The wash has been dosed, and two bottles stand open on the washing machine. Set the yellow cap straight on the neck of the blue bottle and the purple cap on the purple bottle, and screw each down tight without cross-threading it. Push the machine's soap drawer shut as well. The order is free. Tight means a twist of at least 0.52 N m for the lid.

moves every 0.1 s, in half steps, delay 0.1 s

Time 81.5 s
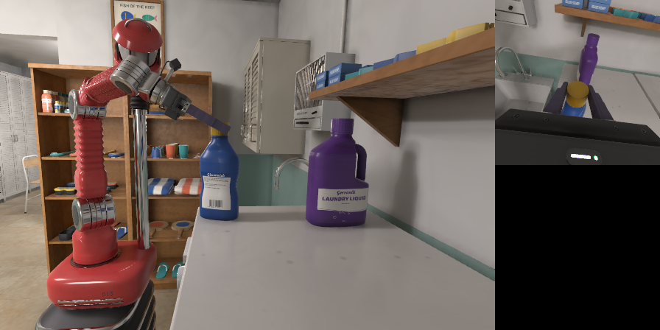C508 R489503436588547506507500400048

R500514496502538504500
R498516496503538505500
R498516496503538505500
R497518495503536505500
R497518495503534505500
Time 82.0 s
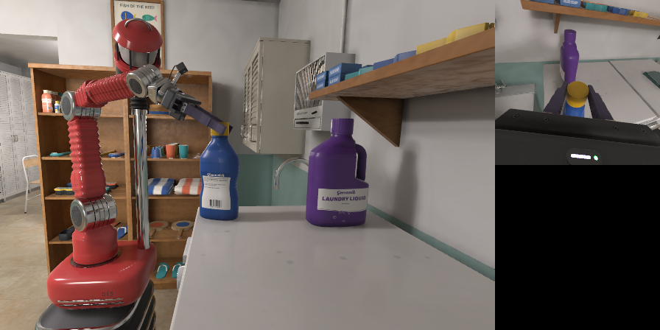C508 R488503434584547473469500405048

R497518495503532505500
R498516496502532504500
R497516495502532504500
R497516495502534504500
R497514495502538504500
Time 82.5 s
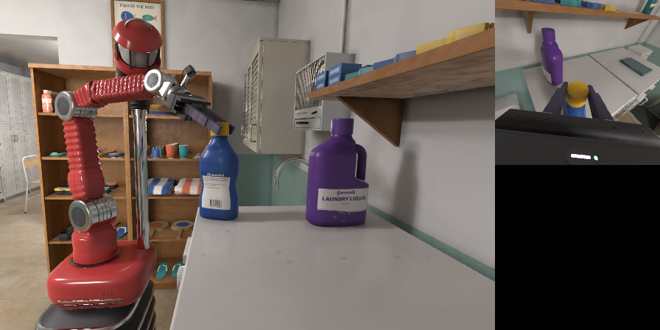C508 R487503433574547452446500416048

R497514495502540504500
R497512495501538502500
R495512496501538502500
R495512496501538502500
R498510496501538502500
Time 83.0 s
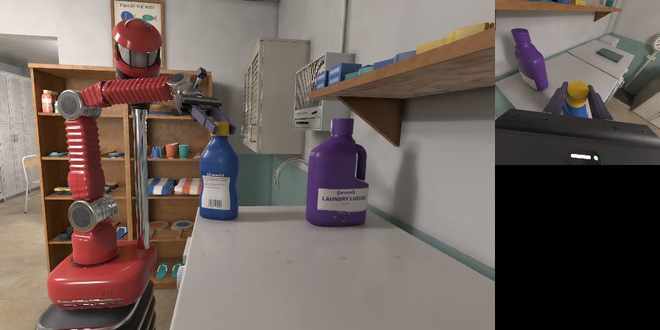C508 R486504432554547430421500438048

R496510497501538502500
R496510497501540502500
R496510497503540501500
R496506500501538502500
R496504502500534500522
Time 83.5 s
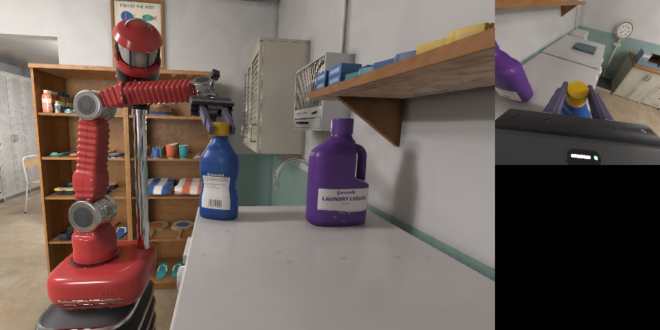C508 R485504431527547416405500469048

R496500502500522500500
R500498500500508500500
R500498500
hold
hold
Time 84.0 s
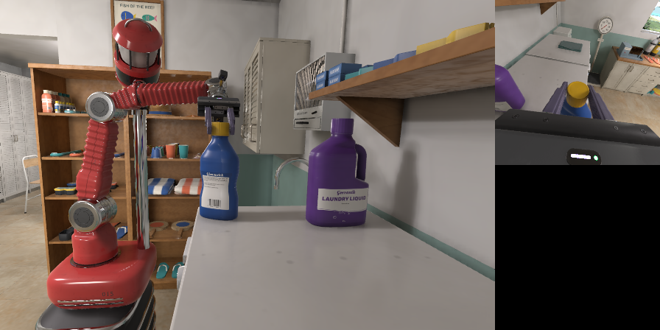C508 R484504431514547413401500484059

hold
hold
hold
R501498502500490500500
R503498501500480500500
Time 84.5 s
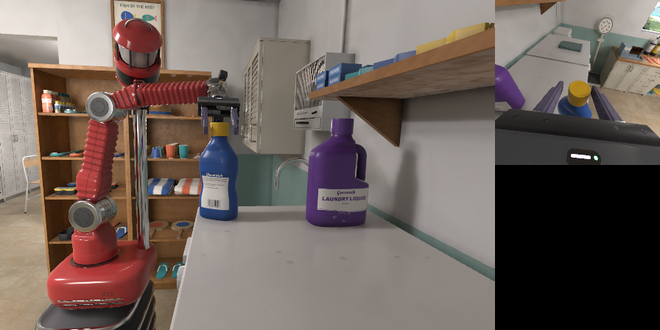C508 R484504431514547413401500484070

R504496500502472499500
R507498501503466501500
R505500502503462501500
R505500502504462503500
R507500501505462502500
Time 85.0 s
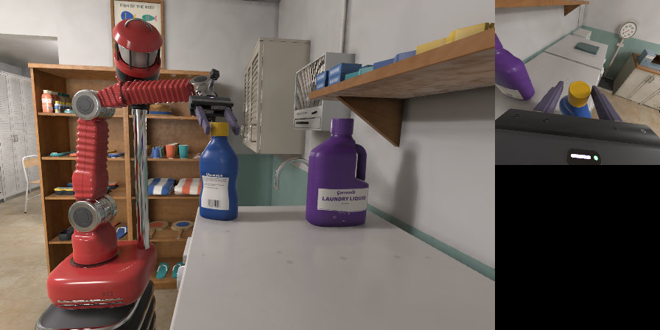C508 R485504431535548420409500459070

R509500500506462503500
R507502501506462503500
R510502502506462503500
R510504502507462505500
R510502502506462506500
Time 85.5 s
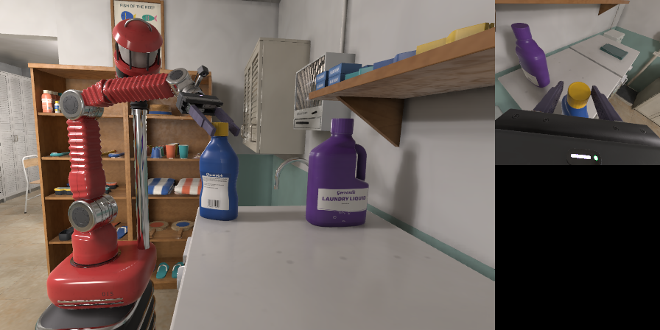C508 R488505431559553439428500431070

R513504502506464506500
R514504504505464509500
R514506506505464509500
R514506506505462509500
R515508508505462509500
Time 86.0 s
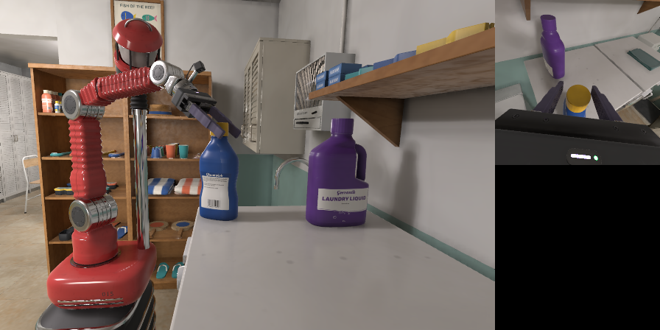C508 R491506432571560463454500411070

R516510509503462510500
R516510512502464508500
R516510512502464508500
R512510514503462510500
R513510516501462511500
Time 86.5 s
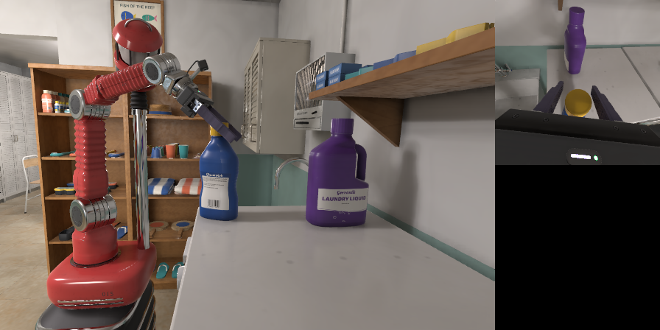C508 R495509435574567492490500401070

R511512517500464509500
R510512519500464509500
R506512520498462510500
R506514520498462510500
R505514522498464508500
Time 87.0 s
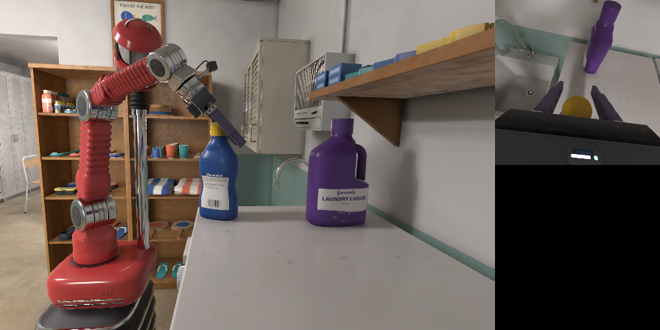C508 R498513439567573514521500402070

R502512521498464508500
R497510524497462506500
R496512522498462505500
R494510523498462505500
R493510522498464505500
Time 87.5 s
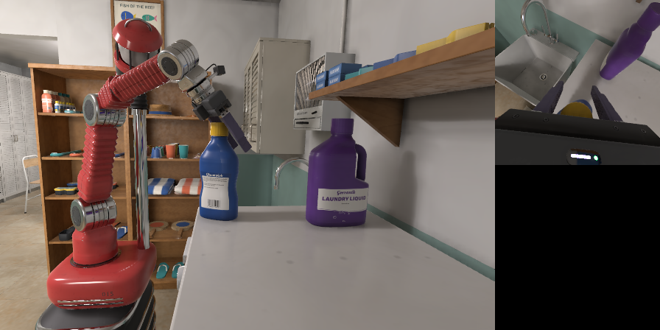C508 R498516445554578533552500415070

R489508522497464504500
R486506521497462504500
R484504517497462504500
R483504516499464503500
R484500513500470500500
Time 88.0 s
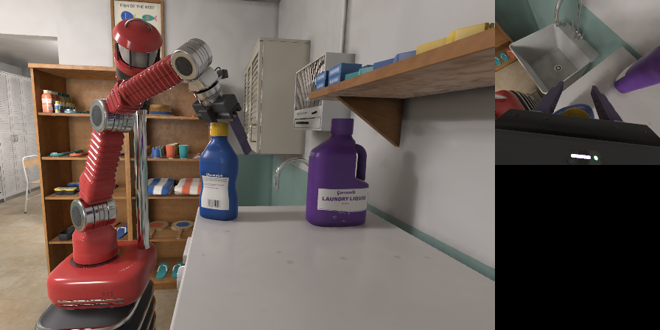C508 R495519450537581546578500437070

R489500508500478500500
R494498506500488500500
hold
hold
hold
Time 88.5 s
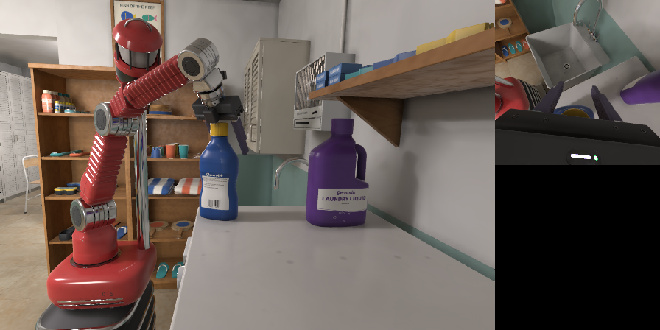C508 R492519452529581551587500451070

R498506501
R495512503500500500460
R495508503500500500460
R498504501500500500460
hold
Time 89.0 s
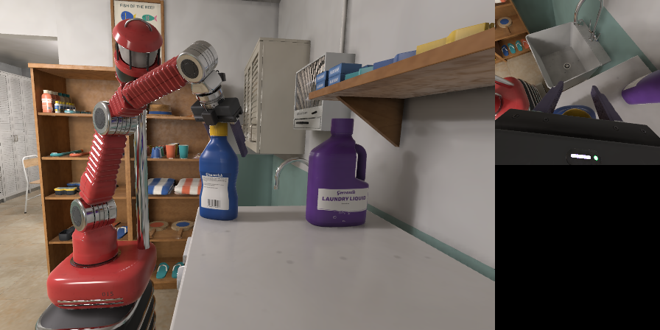C508 R491521452529581551587500451066

R501502502502500499460
R501502502504500498460
R501502502504500498490
R501502502502500499490
R503502501502502499490
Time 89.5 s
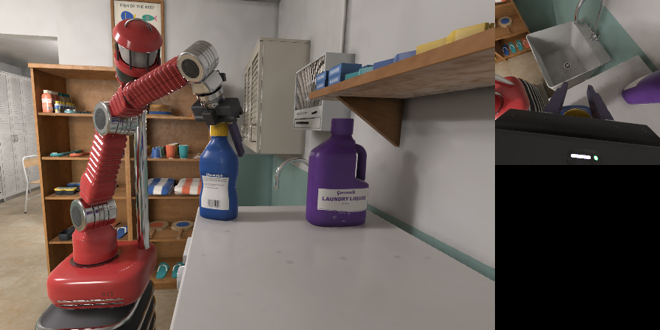C508 R491521452528581551588500452049

R504504500504506498500
R510506497505514497500
R517510493507524496500
R522512491509534495500
R525514487509538495500
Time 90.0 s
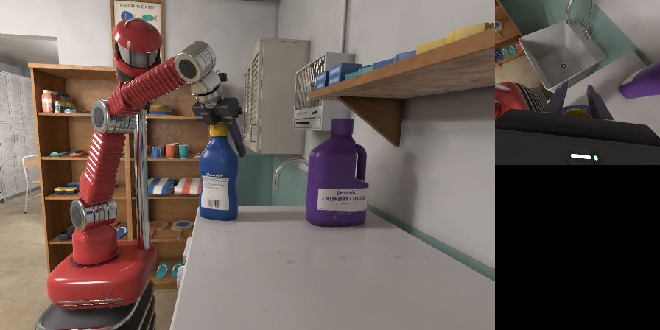C508 R493521451534581548581500442049

R524514485507538496500
R521514484506538494500
R521514484506538494500
R520514483506538494500
R519514481506540494500
